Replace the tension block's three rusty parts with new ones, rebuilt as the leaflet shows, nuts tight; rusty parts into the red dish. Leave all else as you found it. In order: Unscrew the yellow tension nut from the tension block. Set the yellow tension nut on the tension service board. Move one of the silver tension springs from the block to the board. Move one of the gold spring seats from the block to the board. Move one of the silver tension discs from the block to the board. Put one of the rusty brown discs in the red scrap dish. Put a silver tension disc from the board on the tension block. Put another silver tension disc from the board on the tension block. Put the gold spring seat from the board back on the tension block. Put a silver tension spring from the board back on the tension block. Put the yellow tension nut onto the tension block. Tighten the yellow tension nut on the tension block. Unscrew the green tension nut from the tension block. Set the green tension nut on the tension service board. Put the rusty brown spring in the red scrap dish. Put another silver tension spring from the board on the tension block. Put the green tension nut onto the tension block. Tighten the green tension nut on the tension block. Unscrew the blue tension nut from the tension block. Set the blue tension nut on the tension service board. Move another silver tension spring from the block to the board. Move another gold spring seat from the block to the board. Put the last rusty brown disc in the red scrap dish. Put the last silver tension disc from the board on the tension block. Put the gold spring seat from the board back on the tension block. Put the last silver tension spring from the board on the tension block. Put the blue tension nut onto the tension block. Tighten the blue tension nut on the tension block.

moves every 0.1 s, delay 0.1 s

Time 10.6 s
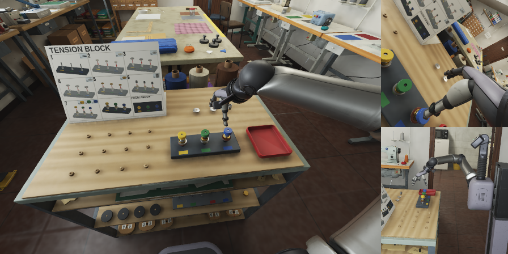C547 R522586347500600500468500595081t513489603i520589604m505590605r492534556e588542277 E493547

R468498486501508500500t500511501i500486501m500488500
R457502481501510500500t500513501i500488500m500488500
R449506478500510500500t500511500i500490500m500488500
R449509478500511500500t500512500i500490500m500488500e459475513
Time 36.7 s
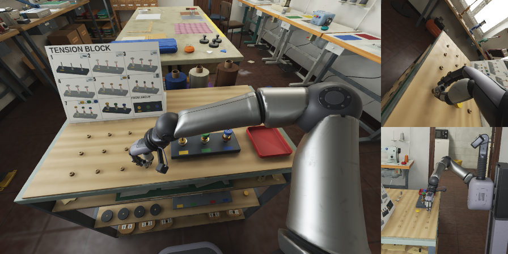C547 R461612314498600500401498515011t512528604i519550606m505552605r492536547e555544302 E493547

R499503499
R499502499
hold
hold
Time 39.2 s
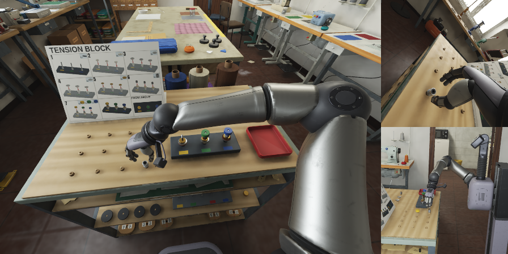C547 R461604314498600500401498515037t512515605i520564606m505564606r492534555e557543301 E493547

hold
hold
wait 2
Rt500497500i499504500m500496498
Rt500489501i498512501m499485489
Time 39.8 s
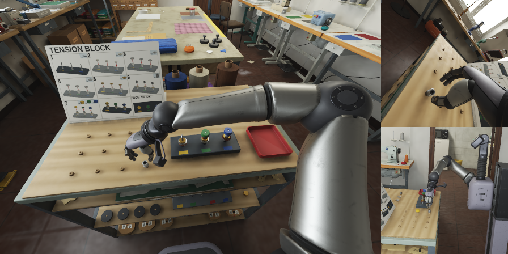C547 R461603314498600500401498515037t512515605i520564606m505564605r492534555e557543301 E493547

Rt500481500i495520500m499474473
Rt500478499i495521498m500477466
Rt500484498i495514497m501487471
Ri498506498m501497485
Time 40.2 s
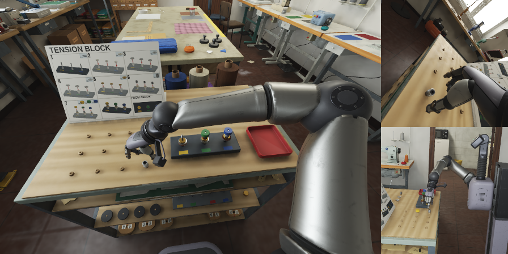C547 R461603314498600500401498515057t512493604i514587605m504537571r492534555e557543301 E493547

Ri498502499m501498494
Rm500500496
R500499500m500500496
R503496502499500500500
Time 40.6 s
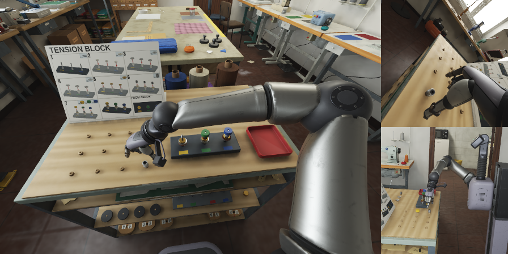C547 R461603314498600500401498515060t512490603i512589604m505536564r492534555e557543301 E493547

R508492505499501500500t500503501i500496501
R519488513498503500500t500509500i500490498
R531486520497504500500t500511496i500488494
R542486527496505500500t500512492i500489490
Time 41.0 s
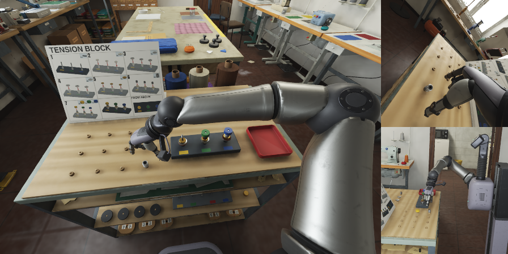C547 R467600318498600498402499517047t512498604i512578604m505536562r492534555e562545300 E493547

R548487530496505500500t501511487i501490487
R547490530496505500500t501510490i501490492
R543493527496505500500t501511493i501490496e528517491
R536496523496505500500t500507498i500498500
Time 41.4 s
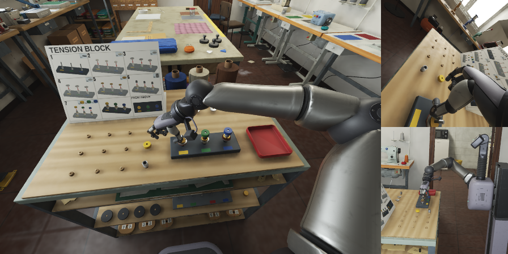C547 R482596328497600493403499523027t513511592i513565592m505536562r492534555e574550296 E493547

R528499518496505500500t500504499i500496499m500500499
R519502513497504500500t500502500i500497500m500501500
R511504507498503500500t500503499m500500501
R505503504m500500501
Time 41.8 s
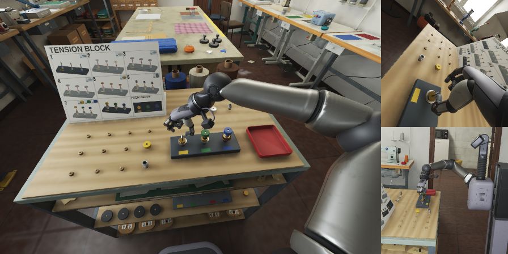C547 R491597333496599490404499528020t513516591i514561592m505537562r492534555e578553295 E493547

Rt500499500i500499500
Rt500501500i500497499m500500499r500500499
Ri500500499r500500501
Ri500501500
Rr500500501
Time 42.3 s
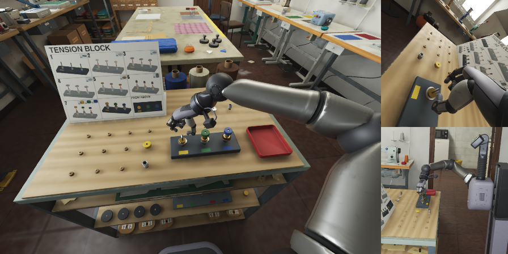C547 R491597334496599489404500529018t513518590i514560591m505537562r492533556e578553295 E493547

R499503499
R499509499
R499515498500500499500
R499519499
R499519499
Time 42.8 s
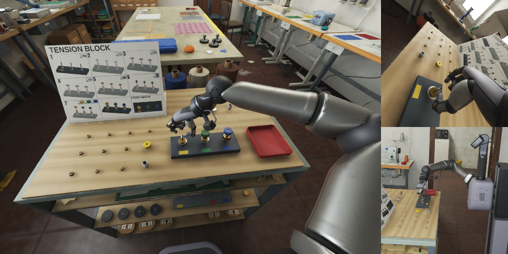C547 R491601334497599489404500529018t513518590i514561592m505537562r492533556e578554295 E493547

R499517499
R499512499
R499507499
hold
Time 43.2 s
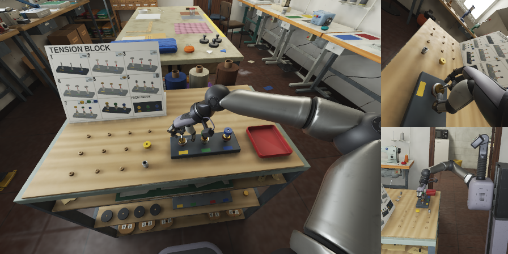C547 R491606334497599489404500529018t513518590i514561592m505537562r492533556e578555296 E493547

R499501499
hold
Rt501505500i500495500
hold
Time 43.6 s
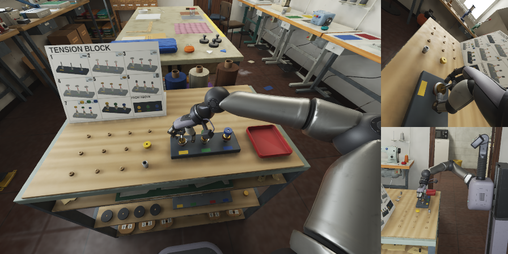C547 R491607333497599489404500529017t513519590i514560592m505537562r492533556e578556296 E493547

Ri501495500
Ri501495500m500500501
hold
Rt500501500i500497500
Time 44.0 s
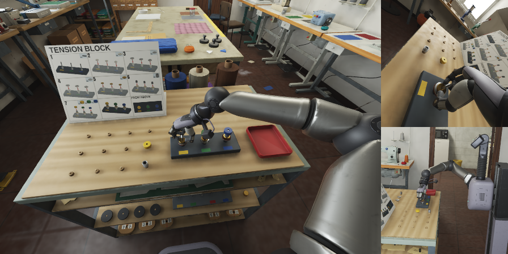C547 R491607333497599489404500529010t514523591i515554592m505536562r492533556e578556296 E493547

Rt500499499i500498499r500500499
R499500500t500502499i500496498m500500498r500500498
Rt500505498i501494497m500500497r500500497
hold
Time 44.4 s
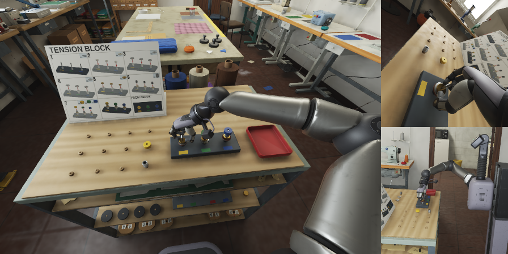C547 R491607334497599489404500529010t514522591i515554592m505537561r492534554e578556296 E493547

R499499499t500507497i501493497m500500497r500500498
R499498499m500500497r500500498
R499496499t501507497r500500498
R499493499m500500497r500500498
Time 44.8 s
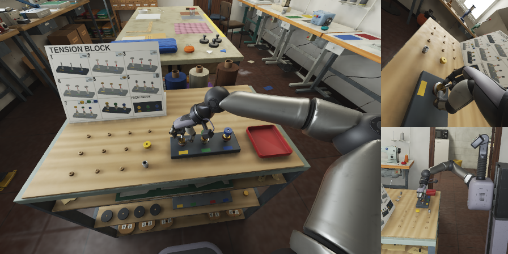C547 R491606333497599489404500529010t514523591i515554592m505537558r492534552e578555296 E493547

R499490499
R499488499m500500497r500500498
R499487499
R499485499
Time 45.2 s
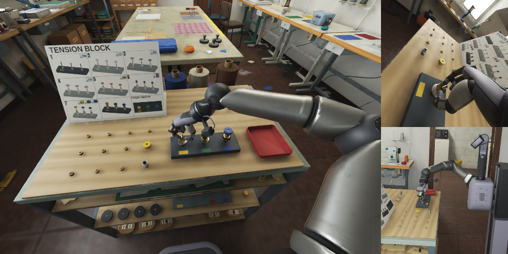C547 R491602333497599489404500529010t515523591i515554592m505537554r492534549e578554295 E493547

R499484499m500501498r500501498
R499483499e500498499
R495484502
R489486505
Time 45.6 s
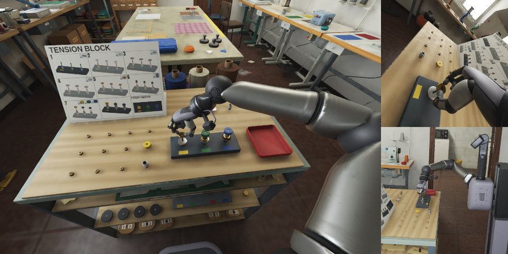C547 R491598334497599489404500529010t515523591i515554592m505538553r492535548e578553295 E493547

R478491512t499506497r500501499
R466498519
R457506525
R451512528
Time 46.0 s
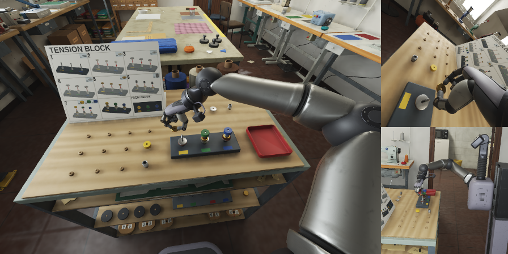C547 R481596339497599489404501529010t514523591i515554592m505538553r492535547e568551300 E493547

R449518529
R450522528
R454525525e452519519
R461526521e458521515
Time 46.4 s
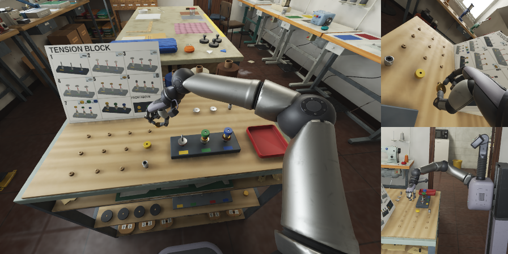C547 R465603349497599488404501528010t514523591i515554592m505538553r492535547e550555308 E493547

R470525516e466520511
R479524512
R487520507
R494515503
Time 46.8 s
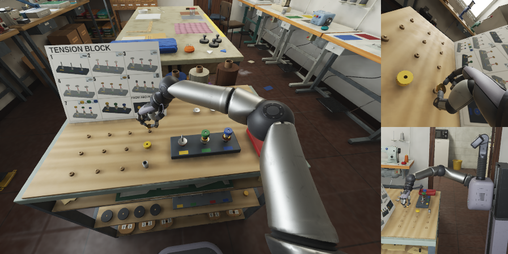C547 R456612354497599489404501528010t514523591i515554592m505538553r492535547e541561311 E493547

R498510500
hold
hold
hold
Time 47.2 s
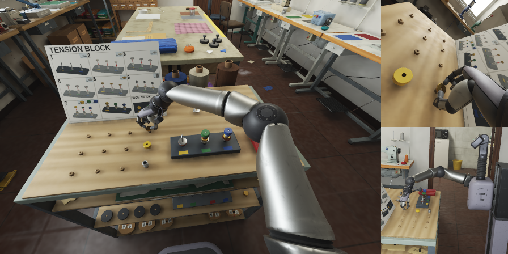C547 R456614354497599489404500529010t514523591i515554592m505538553r492535547e540562311 E493547

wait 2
R500500499
R499501499
R499502499
R499503499
R500503499
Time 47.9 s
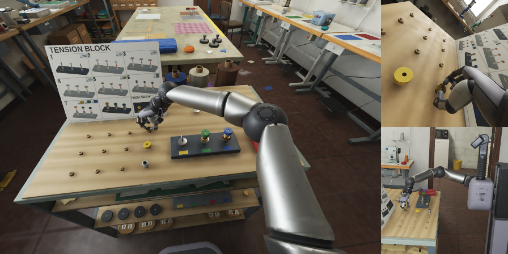C547 R456615354497599489404500529010t514523591i515554592m505538553r492535547e540563311 E493547

R500502499
hold
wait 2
R499500499
R499501499t500505498i501494497r500501500
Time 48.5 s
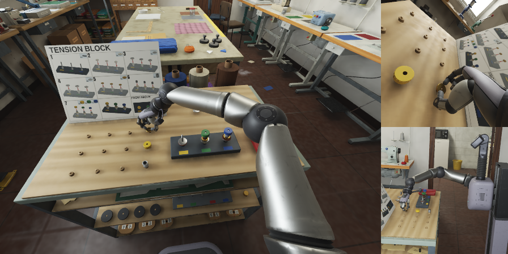C547 R456616354497599489404500529010t514523591i515554592m505538553r492535547e540563311 E493547

Rt500502499i500498499r500501500
Rt500499500i500501500r500499500
Rt500497500i500502500r500499500
Rt500496501i500504500
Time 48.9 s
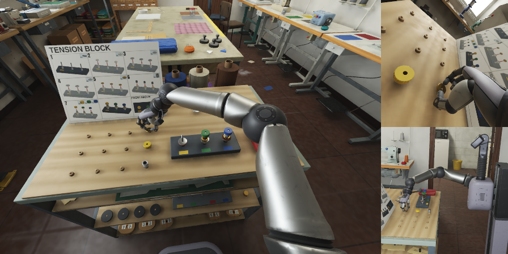C547 R456616354497599489404500529011t514522591i515555592m505538553r492535547e540563311 E493547

Rt499495500i499507500m500499503r500499502
Rt500497500m500500505r500499504
Ri499503499m500500506r500499506
R500498500t500497499i500503499m500500505r500500506
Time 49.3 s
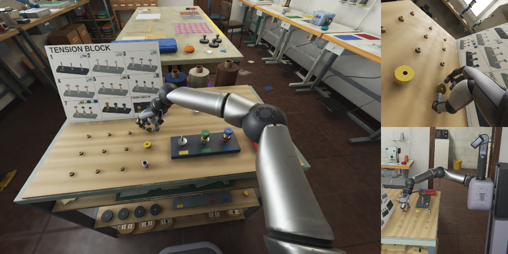C547 R456616354497599489404500529019t514518591i514561592m505537557r492534550e540563311 E493547

R500493500t500495500i500505500m500500504r500500505
R500487499m500499504
R500480499
R500477499
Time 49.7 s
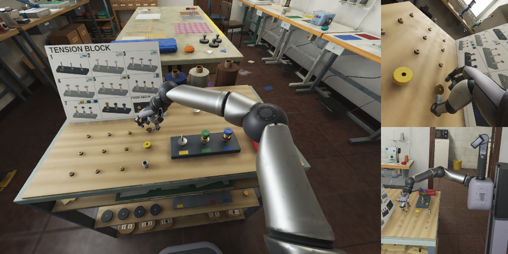C547 R456613354497599489404500529025t514513591i514566592m505536562r492534555e540562311 E493547

R499478499
R499483499
hold
R500495499
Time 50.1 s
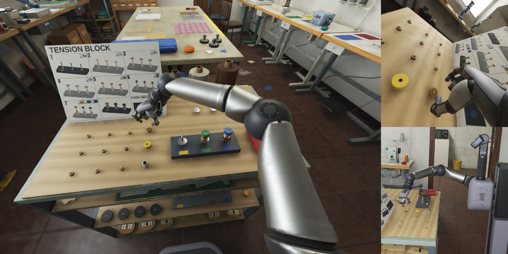C547 R456607354497599489404500529026t514513591i514566592m505536562r492534555e540559310 E493547

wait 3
Ri500501501
Rt500497506i500506507m499501509
Rt501489512i502514512m499511528
Rt500481512i503517511m499535540
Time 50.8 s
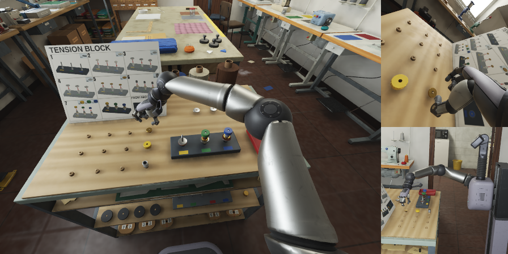C547 R456607354497599489404500529033t514510597i514573599m504537573r492534555e540559310 E493547

Rt501481507i506516505m501547533
Rt499487501m501543516
Rm501525503
Rt498497499m500511499
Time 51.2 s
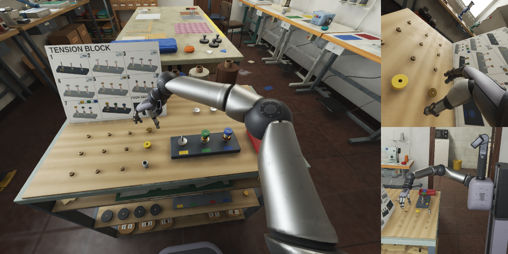C547 R456607354497599489404500529081t514492604i519588604m505583606r492534555e540559310 E493547

Rt499498500
Rm500502500
hold
hold
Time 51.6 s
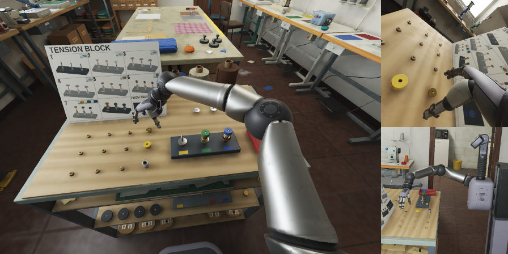C547 R456607354497599489404500529081t513489603i520589604m505590605r492534555e540559310 E493547

R501496498501500500500
R504493496t500502501i500498501m500498500
R513487490502500500500t500510501i500486501m500490500
R524482484503500500500t500512501i500484501m500488500e533487492
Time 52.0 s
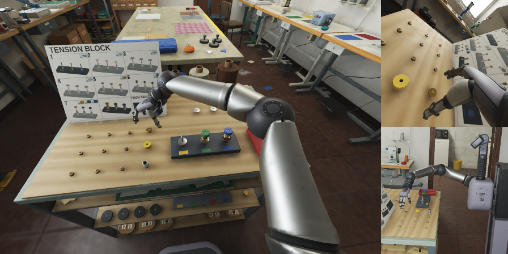C547 R458605353497599490404500529081t513491604i520585605m505587605r492534555e542557310 E493547

R535478478503500500500t500512501m500488500
R543476473503500500500i500489500m500488500
R548477470503500499500i500495500m500488500
R549479469503500499500t500503498i500495500m500493500
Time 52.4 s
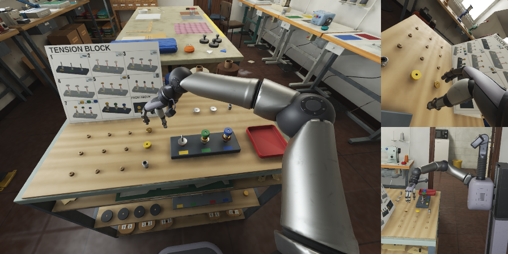C547 R471598345497600494404499529054t513504605i519569605m505571605r492534555e558551304 E493547

R546483470503500499500t500507499i500497500m500495500
R541487473503500499500t500503500i500499500m500499500
R534493477t500503500i500496500m500495499e536502478
R527497482502500499500t500504500i500499500m500499500
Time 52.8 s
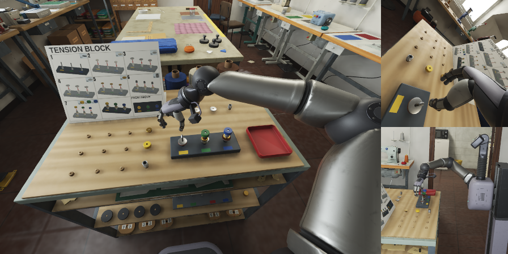C547 R486593336497600499404498529046t513508605i519566605m505567605r492534555e574549295 E493547

R519502487502500499500
R511504492t500501500m500501500
R505504496t500504500i500498500m500498500
Rt500502500i501500500m501500500
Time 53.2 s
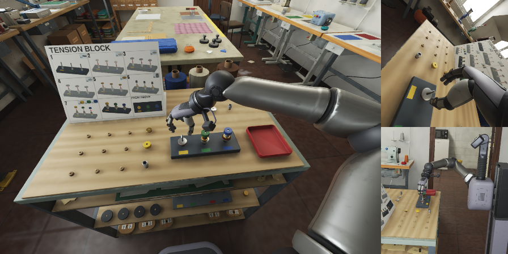C547 R491594333498600500404498529042t513511605i519565605m505566605r492534555e579550292 E493547

hold
Ri500501500m500501500
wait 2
R499508499
R499516500
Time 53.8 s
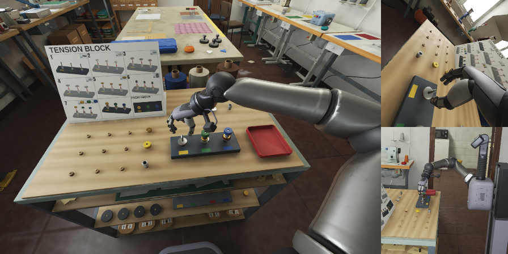C547 R492594333498600500404498529040t513513605i520565605m505566605r492534555e580550292 E493547

R499523500
R499525500501500500500
R499523499
R499519499
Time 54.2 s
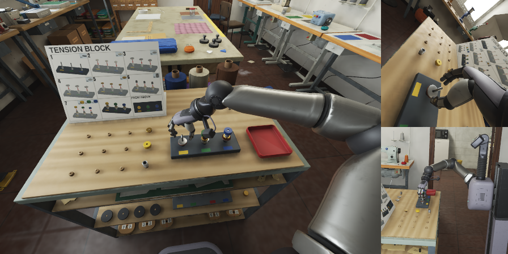C547 R492602333498600501404498529040t513513605i520565605m505566605r492534555e580552293 E493547

R499512499
R499506499
R498502499
hold
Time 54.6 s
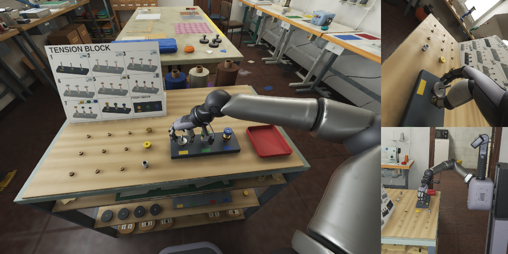C547 R492606333498600501404498529040t513513605i520565605m505566605r492534555e580553293 E493547

hold
R499500500
Rt500505500i500495500m500495500
hold
Rt500505500i500495500m500495500
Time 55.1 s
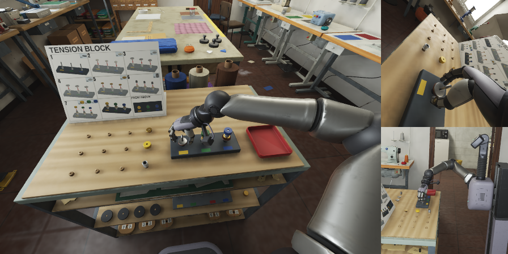C547 R491606333498600501404498529036t513515605i520563605m505563605r492534555e580553293 E493547

Rt500505500i500495500m500495500
Rm500496500
Rt500501500i500499500m500499500
Rt500506499i500498499m500499499r500500499
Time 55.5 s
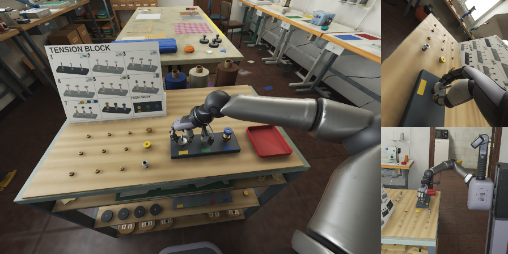C547 R491606333498600501404498529028t513518605i520559606m505559605r492534555e580553293 E493547

Rt500510497i500496498m500497498r500500497
R499499499t501511497i499495498m500496498
R499497499t501511498i499493499m500494499
R499495499m500495499r500500498
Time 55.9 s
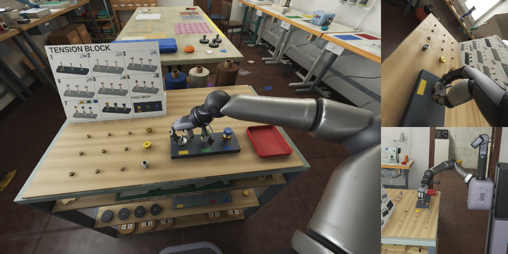C547 R491606333498600501404498529026t513520604i520559605m505558605r492534553e580553293 E493547

R499492499r500500498
R499490499r500500498
R499487499
R499485499t501511497r500500498
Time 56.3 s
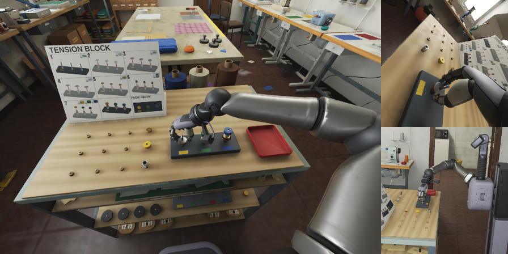C547 R491603333498600501404498529026t513520605i520558605m505558605r492534550e580552293 E493547

R499484499e501499499
R499483499
R499482500r500501498
R495483500
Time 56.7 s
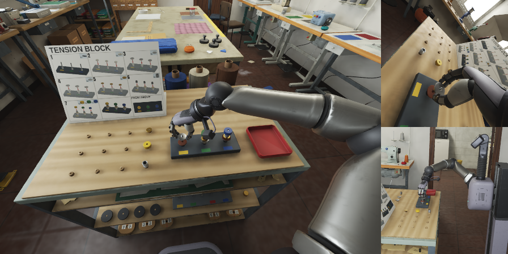C547 R491599333498600501404498529026t512520604i520558605m505558605r492534549e580551292 E493547

R487485499500499500500
R475490498500498500500
R461497499500497500500t502511498r500501499
R450505499500496500500
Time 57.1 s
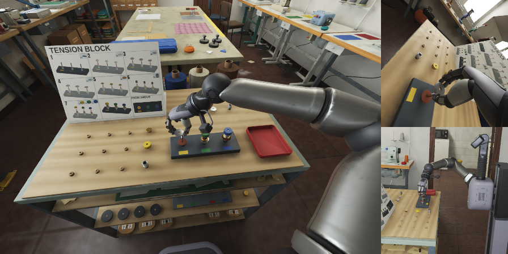C547 R486594333498600501404498528026t512520604i520558605m505558605r492535547e574548295 E493547

R442510498500496500500e454495523
R439514498500496500500e450499523
R439516497500496501500
R440519497501496501500
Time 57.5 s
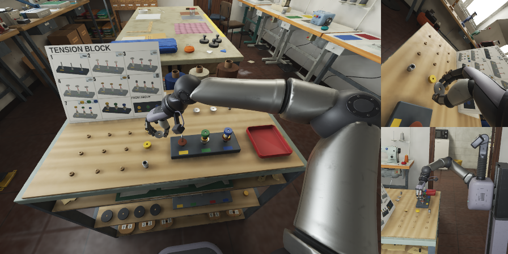C547 R467598333498600500403498523026t513520604i520558605m505558605r492536547e557547303 E493547

R443520497501496501500
R448521498501496500500
R454521498500496500500
R463520499500496500500
